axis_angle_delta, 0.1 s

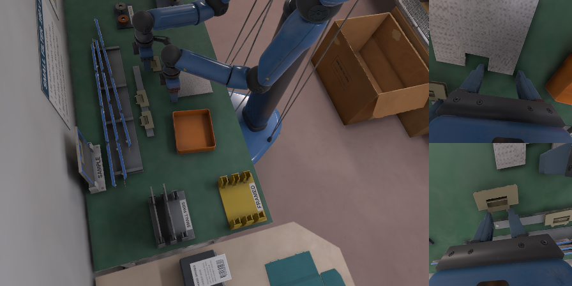R 466 -130 46, 4 0 -100, 8 100 1, 35. L 400 10 12, 0 0 -100, 8 100 0, 69. Base. Camera 600 696 1082, -24 -35 -90, -93 35 12

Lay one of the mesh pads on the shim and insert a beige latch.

right position: 0.0 0.0 0.0; gripper: 2.8
left position: -0.1 0.0 1.2; rotation: -0.57 -0.44 -0.69 0.4
base: 0.0 0.0 0.0
